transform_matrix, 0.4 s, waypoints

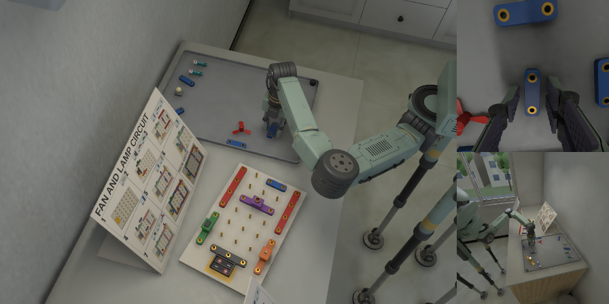R 643 -27 24, 0 0 -100, -99 12 0, 34. Base. Camera 554 939 1227, 14 -56 -82, -96 -28 3
matrix: -0.123 -0.992 0.000 0.643 -0.992 0.123 0.004 -0.027 -0.004 0.000 -1.000 0.024; gripper: 0.034
base: 0.000 0.000 0.000

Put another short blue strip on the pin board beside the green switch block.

matrix: -0.123 -0.992 0.001 0.643 -0.992 0.123 0.003 -0.027 -0.003 -0.001 -1.000 0.024; gripper: 0.011
